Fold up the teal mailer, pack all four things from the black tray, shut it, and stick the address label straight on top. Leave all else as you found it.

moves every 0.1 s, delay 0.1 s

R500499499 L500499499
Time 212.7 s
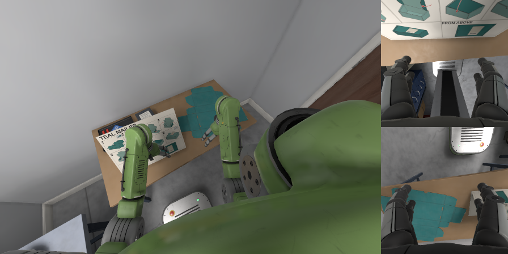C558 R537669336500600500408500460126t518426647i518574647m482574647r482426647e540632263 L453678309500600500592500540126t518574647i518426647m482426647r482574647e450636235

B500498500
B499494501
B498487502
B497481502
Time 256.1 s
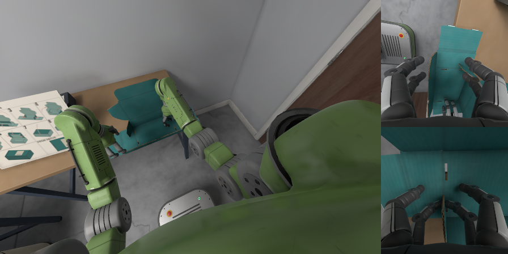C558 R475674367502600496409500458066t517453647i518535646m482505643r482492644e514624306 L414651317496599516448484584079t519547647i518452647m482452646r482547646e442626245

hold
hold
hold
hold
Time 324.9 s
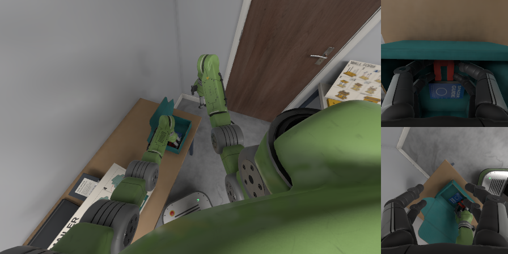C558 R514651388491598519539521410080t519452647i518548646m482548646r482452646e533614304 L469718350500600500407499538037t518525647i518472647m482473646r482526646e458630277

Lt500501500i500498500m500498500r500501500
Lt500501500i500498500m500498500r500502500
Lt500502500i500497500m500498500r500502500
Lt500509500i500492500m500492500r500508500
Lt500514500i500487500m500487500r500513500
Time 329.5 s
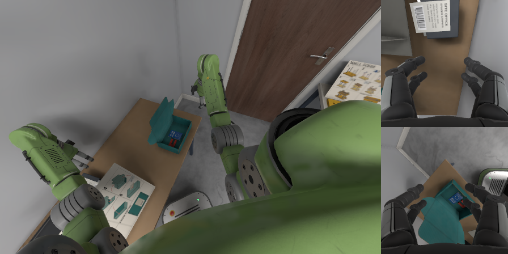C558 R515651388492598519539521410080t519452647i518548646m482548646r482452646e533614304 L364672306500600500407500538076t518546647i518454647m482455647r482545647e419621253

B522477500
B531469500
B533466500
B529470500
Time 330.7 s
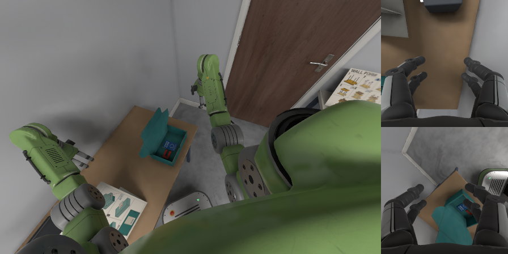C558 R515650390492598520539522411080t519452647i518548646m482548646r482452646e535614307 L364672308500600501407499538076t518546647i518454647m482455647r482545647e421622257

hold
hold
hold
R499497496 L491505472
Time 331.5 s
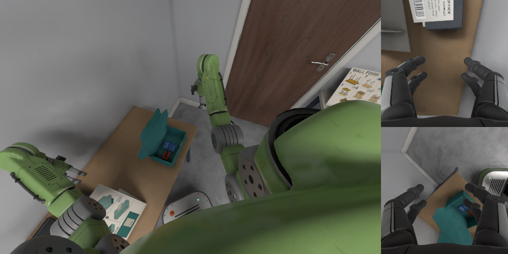C558 R515651389492598519539521410080t519452647i518548646m482548646r482452646e534614304 L358677287500600501407499538076t518546647i518454647m482455647r482545647e421625245

L483514443
L483514443
L483514442
L483514442
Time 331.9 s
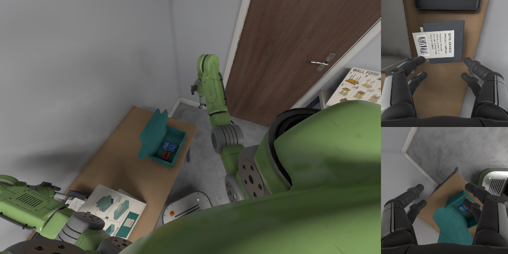C558 R514651389491598519539521410080t519452647i518548646m482548646r482452646e533614304 L350683265500600501407499538076t518546647i518454647m482455647r482545647e422628236

L483514443
L483514444
L482514444
L483514443
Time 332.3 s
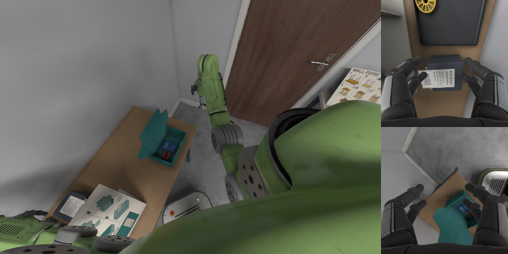C558 R514651389492598519539521410080t519452647i518548646m482548646r482452646e533614304 L341690237500600501407500538076t518546647i518454647m482455647r482545647e419629229

L483513443
L484513446
L484512449
L486511454
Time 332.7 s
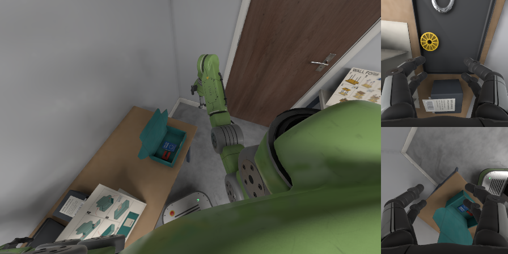C558 R515651389492598519539521410080t519452647i518548646m482548646r482452646e534614305 L333697213500600501407500538076t518546647i518454647m482455647r482545647e411628221

L487509458
L488509459
L488509460
L488509460
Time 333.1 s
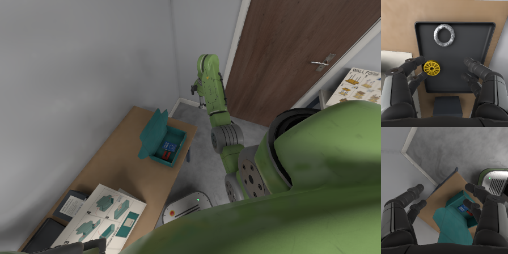C558 R515651389492598519539521410080t519452647i518548646m482548646r482452646e534614305 L328701197500600501407500538076t518546647i518454647m482455647r482545647e402625213

L488508463500499500500
L493505477
L499500492
hold
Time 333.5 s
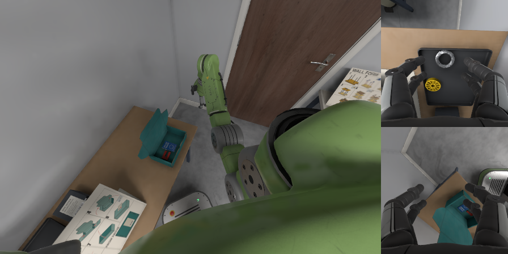C558 R515651389492598519539521410080t519452647i518548646m482548646r482452646e534614305 L323705182501600501407500537076t518546647i518454647m482455647r482545647e393620205

L502498501
L501501501t500498500i500502500m500502500r500497500
L501512503499501501500t500496500i500505500m500505500r500495500
L501524504t500496500
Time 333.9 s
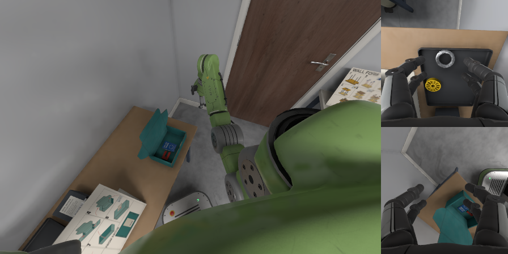C558 R515651389492598519539521410080t519452647i518548646m482548646r482452646e533614305 L323705182500600501407500537075t518546647i518454647m482455647r482545647e393620205

L502527503t500496500i500505500m500505500r500495500
L501522501499500501500t500500499i500501500m500501500r500499500
L501516500t500495499i500507499m500507499r500493499
L501509500t500498500i500502500m500502500r500498500
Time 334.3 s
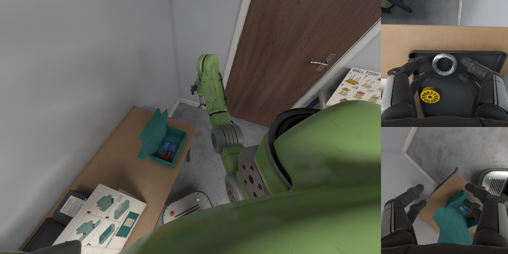C558 R515651389492598519539521410080t519452647i518548646m482548646r482452646e534614305 L323717184500600499407500538066t518541647i518459647m482460647r482540647e391621205

L502503500t500496500i500505500m500505500r500495500
Lt500499500i500499500m500499500r500502500
Lr500502500
Lt500501500
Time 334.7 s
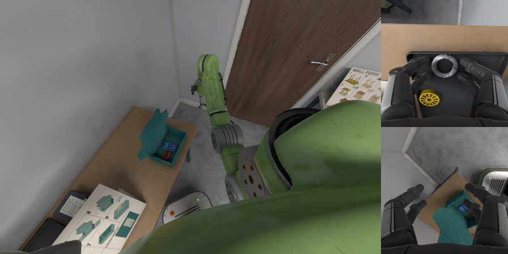C558 R514651389492598519539521410080t519452647i518548646m482548646r482452646e533614305 L323718184499600499408500538059t518538646i518463646m482463646r482537646e389620205

Lt500498500i500503500m500502500r500498500
Lt500495500i500505500m500504500r500495500
hold
Lt500495500i500505500m500505500r500495500
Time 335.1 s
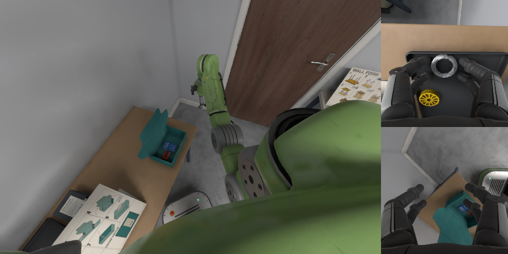C558 R514651389492598519539521410080t519452647i518548646m482548646r482452646e533614305 L323718184499600499407500538054t518535646i518465646m482464646r482535646e389620205

Lt500495500i500505500r500495500
Lt500495500m500504500
Lt500495500i500505500m500504500r500496500
Lt500501500i500500501r500496500
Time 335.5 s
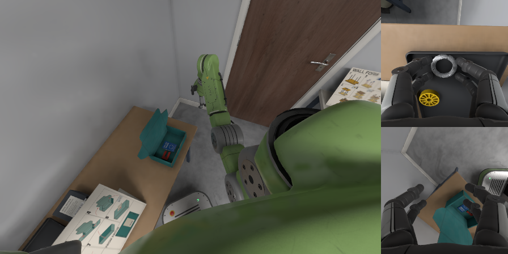C558 R514651389492598519539521410080t519452647i518548646m482548646r482452646e533614305 L323718184499600499407500538046t518530646i518468646m482467646r482532646e389620205

Lt500501500m500504500r500496500
Lm500504500r500496500
Lm500504501r500496501
Lm500504501r500496501
Lm500499500r500495500
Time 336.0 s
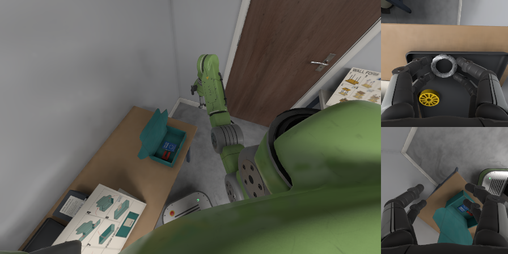C558 R514651389492598519539521410080t519452647i518548646m482548646r482452646e533614305 L323718184499600499407500538046t518530647i518468647m482471646r482527646e389620205

L502502499r500494500
Lt500497500i500505499m500505499r500495499
Lt500492498i500512497m500512497r500489497
Lt500488497i500519495m500518495r500484494
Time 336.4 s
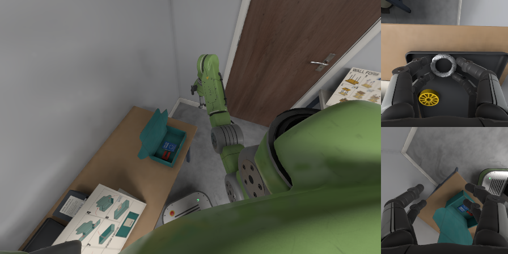C558 R514651389492598519539521410080t519452647i518548646m482548646r482452646e533614305 L323718184499600499407500538046t518530647i518468647m482471646r482525647e389620205

Li500519496r500484495
Lt500489497i500518496r500487496
L502497500m500512497
L502492500
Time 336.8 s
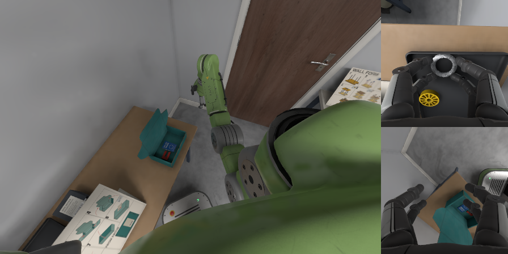C558 R514651389492598519539521410080t519452647i518548646m482548646r482452646e533614305 L323718184499600499407500538043t519528646i518470646m482477645r482521646e389620205

L501485499t500490498i500515497m500509498r500490497
L502478499t499492498i500513497m500506499r500493498
L502472500i500514497m500507498r500492498
L502471500t499490497i500516496m500509497r500490497
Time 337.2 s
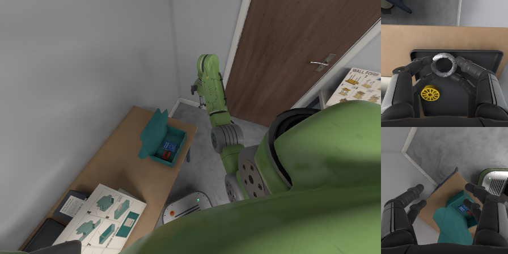C558 R515651389492598519539521410080t519452647i518548646m482548646r482452646e534614305 L323712184499600499407500538043t519528646i518469646m482477646r482521646e393622206

L501481500t500489497i500517496m500511497r500488496
Lt500488497i500518496m500512497
Li500518495
hold
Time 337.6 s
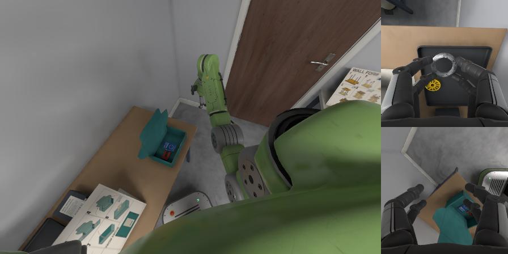C558 R514651389492598519539521410080t519452647i518548646m482548646r482452646e533614305 L323705184499600499407499538043t519528646i518470646m482477646r482521646e395622207

Lt499489497
hold
L503498500
L504498501
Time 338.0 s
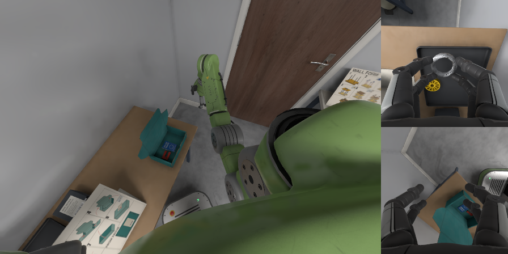C558 R515651389492598519539521410080t519452647i518548646m482548646r482452646e534614305 L323705184499600499407500538043t519528646i518470646m482477646r482521646e395622207

L503499501
hold
hold
L509491528
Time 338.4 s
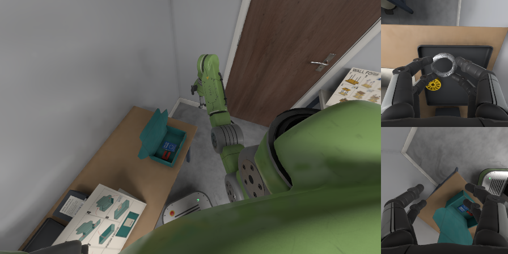C558 R515651389492598519539521410080t519452647i518548646m482548646r482452646e534614305 L324705184499600499407500538043t519528646i518470646m482477646r482521646e395622207

L516482556
L521479567
L520478568
L520479567501500499500
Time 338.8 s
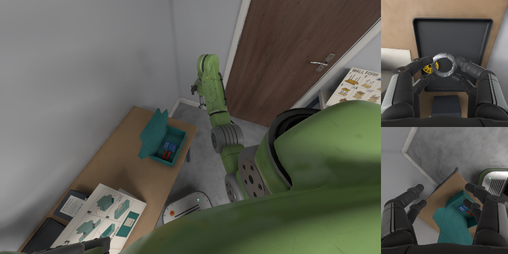C558 R515651389492598519539521410080t519452647i518548646m482548646r482452646e534614305 L329699204499600499408499538043t519528646i518470646m482477646r482521646e406627217

L520480566
L522481565
L525480564
L527479564
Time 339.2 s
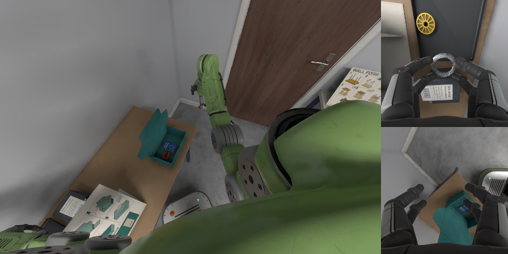C558 R514651389492598519539521410080t519452647i518548646m482548646r482452646e533614304 L338690232499600499408499538043t519528646i518470646m482477646r482521646e415629227

L527479565
L527479565
L528479565
L528480564
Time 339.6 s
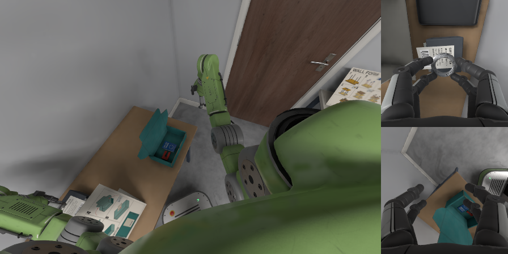C558 R514651389492598519539521410080t519452647i518548646m482548646r482452646e533614304 L349682260499600499408499538043t519528646i518470646m482477646r482521646e422628234

L527480563
L531479560
L538478555
L547477545
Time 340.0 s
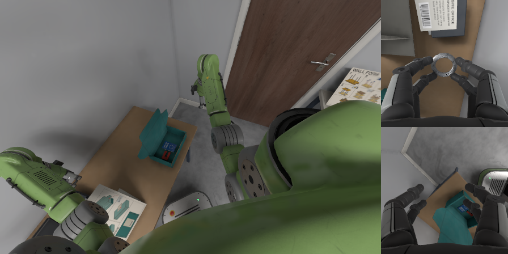C558 R514651389492598519539521410080t519452647i518548646m482548646r482452646e533614304 L360674284499600499407500538043t519528646i518470646m482477646r482521646e424626243

L556477536
L561480528
L564484520i501518496m501511497r501489497
L566492505
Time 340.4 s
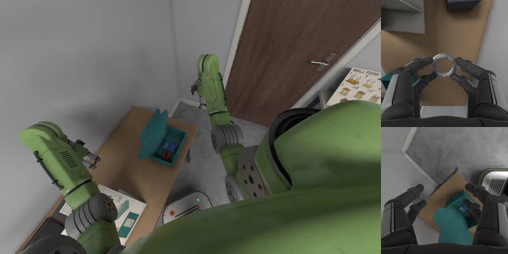C558 R515651388492598519539521410080t519452647i518548646m482548646r482452646e534614304 L381665302499600499407499538043t519528646i518470646m482477646r482521646e432623246

L569500491
Re500501501 L570504484e530501466
L570505483e524501466
L570506483500500498500e518502468
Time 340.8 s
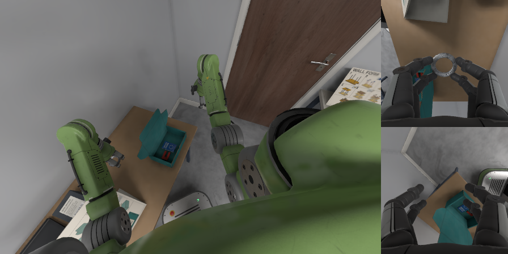C558 R514651388492598519539521410080t519452647i518548646m482548646r482452646e533614304 L410663303498600500407499538043t519528646i518470647m482477646r482521646e445624235

L571506483e511503471
L570505484i501518495m501511496r501489496e505503475
L569506484i501518495m501511496r501489496
L562507489i501518496m501511497r501489497
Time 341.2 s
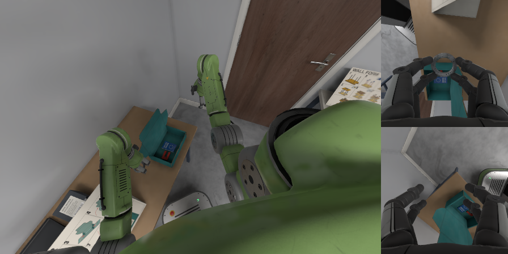C558 R514651389492598519539521410080t519452647i518548646m482548646r482452646e533614305 L444665296499600500407499538043t519528646i518470647m482477646r482521646e450626223

L552509497i501518495m501511497r501489497e498506504
L532514515e502506519
Re500497499 L513518531i501518496m501511497r501489497
L503519539i501518496m501511497r501489497
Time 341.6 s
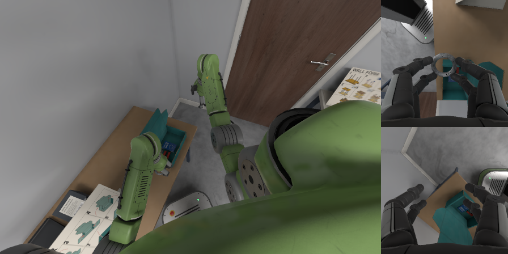C558 R514650389492598519539521410080t519452647i518548646m482548646r482452646e533614305 L465669296499600500407499538043t519528646i518470647m482477646r482521646e450628224

L500520541i501518496m501511497r501489497
L500520541t499488496i501518495m501511497r501489497
L500519541i501518495m501511497r501489497
L499519541i501518495m501511497r501489497
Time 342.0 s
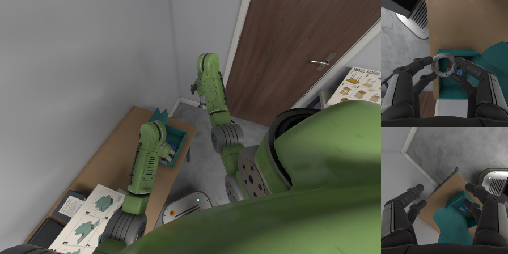C558 R514650389492598519539521410080t519452647i518548646m482548646r482452646e533613304 L467678313500600499407500538043t519528646i518470647m482477646r482521646e453632240

L499520540i501518495m501512497r501489497
L500520541i501518495m501512497r501489497
L500520540i501518495m501511497r501489497
L499520535i501518495m501511496r501489497
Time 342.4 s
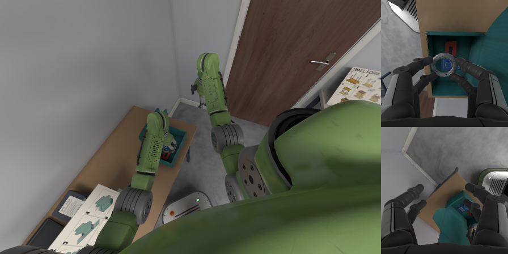C558 R514650389492598519539521410080t519452647i518548646m482548646r482452646e533613304 L467687331500600498407501538043t518528646i518470647m482477646r482521646e455632256

L499522527i501518495m501511496r501489497
L499524515i501518496m501511497r501489497
L498527504i501518496m501511497r501489497
L498529499i501518495m501511497r501489497
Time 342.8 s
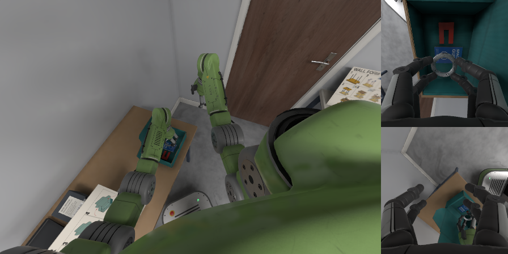C558 R514650388491598519539521410080t519452647i518548646m482548646r482452646e533613303 L468697343500600499407501538043t518528646i518470647m482477646r482521646e456631267

L499529498i501518495m501511497r501489497
L499525499i501518495m501511497r501489497
L499520499i501518495m501511496r501489497
L499510499i501518495m501511496r501489497
